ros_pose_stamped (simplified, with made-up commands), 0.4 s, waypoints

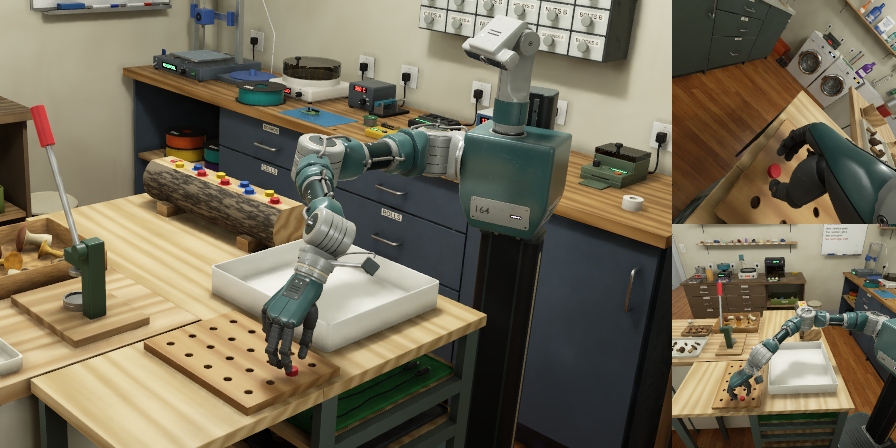R 752 -120 47, -1 -1 -100, 99 -13 -1, 34, tips 15 22 124, 24 71 125, 6 72 125, -10 40 66, -21 39 59. Base. Camera 1965 556 800, -84 -42 -34, -47 88 6
pose: {position: {x: 0.7516, y: -0.1199, z: 0.0474}, orientation: {x: 0.751, y: 0.660, z: -0.006, w: 0.001}}
gripper: {position: 0.0342}
thumb: {thumb_x: 0.0149, thumb_y: 0.0222, thumb_z: 0.1243}
index: {index_x: 0.0240, index_y: 0.0712, index_z: 0.1250}
middle: {middle_x: 0.0061, middle_y: 0.0715, middle_z: 0.1251}
ring: {ring_x: -0.0096, ring_y: 0.0402, ring_z: 0.0657}
little: {little_x: -0.0212, little_y: 0.0392, little_z: 0.0593}
base: {forward: 0.0000, left: 0.0000, turn_left: 0.000}

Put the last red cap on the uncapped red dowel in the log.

pose: {position: {x: 0.7516, y: -0.1199, z: 0.0434}, orientation: {x: 0.756, y: 0.654, z: -0.007, w: 0.001}}
gripper: {position: 0.0301}
thumb: {thumb_x: 0.0149, thumb_y: 0.0252, thumb_z: 0.1243}
index: {index_x: 0.0240, index_y: 0.0702, index_z: 0.1250}
middle: {middle_x: 0.0061, middle_y: 0.0706, middle_z: 0.1251}
ring: {ring_x: -0.0097, ring_y: 0.0401, ring_z: 0.0655}
little: {little_x: -0.0220, little_y: 0.0402, little_z: 0.0582}
base: {forward: -0.0001, left: 0.0000, turn_left: -0.001}
